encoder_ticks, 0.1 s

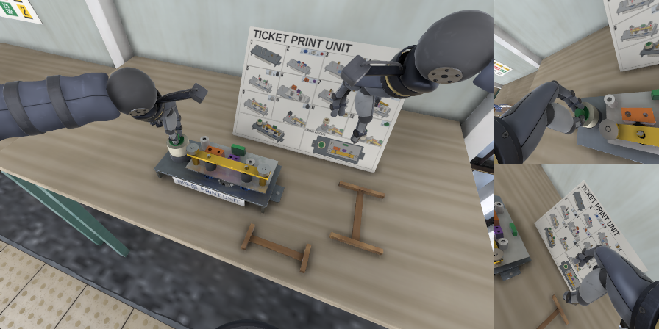R joints 119 59 -106 123 75 -68 59, 510 -209 1052, 1 0 -100, 98 17 0, 64, tips 15 7 125, 24 86 126, 7 86 125, -10 40 66, -21 39 60. L joints 94 47 -97 112 54 -75 80, 577 172 959, 0 -1 -100, -99 -15 0, 10, tips 15 -32 124, 24 -56 126, 7 -57 125, -10 -42 56, -22 -42 51. Torso joints 664. Base. Head 0 50. Camera 139 -11 1373, 64 1 -77, 0 -100 -1
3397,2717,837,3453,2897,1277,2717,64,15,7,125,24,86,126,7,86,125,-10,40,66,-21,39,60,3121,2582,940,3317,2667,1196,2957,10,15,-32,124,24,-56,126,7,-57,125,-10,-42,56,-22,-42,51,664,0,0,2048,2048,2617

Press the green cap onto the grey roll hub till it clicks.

3397,2717,837,3453,2897,1277,2718,63,15,7,125,24,86,126,7,86,125,-10,41,65,-21,39,60,3118,2581,939,3317,2665,1197,2957,0,16,-43,121,23,-52,123,5,-49,121,-10,-42,56,-22,-42,51,664,0,0,2048,2048,2617
